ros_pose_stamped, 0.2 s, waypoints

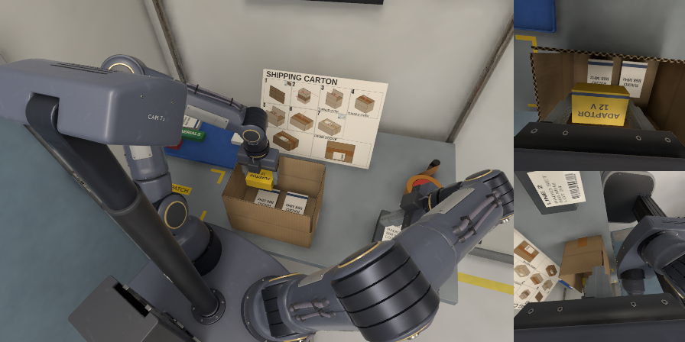R 332 -279 1151, -10 57 -82, -98 -17 0, 0. L 340 92 1031, 0 0 -100, 31 -95 0, 79. Base. Camera -87 -313 1832, 43 43 -79, 60 -80 -10
right_pose: {position: {x: 0.3321, y: -0.2792, z: 1.1505}, orientation: {x: -0.730, y: 0.613, z: 0.232, w: 0.192}}
right_gripper: {position: 0.0000}
left_pose: {position: {x: 0.3400, y: 0.0918, z: 1.0306}, orientation: {x: -0.987, y: -0.158, z: -0.001, w: 0.001}}
left_gripper: {position: 0.0795}
base: {forward: 0.0000, left: 0.0000, turn_left: 0.000}

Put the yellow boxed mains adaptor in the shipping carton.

right_pose: {position: {x: 0.3318, y: -0.2792, z: 1.1506}, orientation: {x: -0.730, y: 0.613, z: 0.232, w: 0.192}}
left_pose: {position: {x: 0.3396, y: 0.0914, z: 0.9801}, orientation: {x: -0.987, y: -0.158, z: -0.002, w: -0.001}}
left_gripper: {position: 0.0697}
base: {forward: 0.0001, left: 0.0001, turn_left: 0.000}
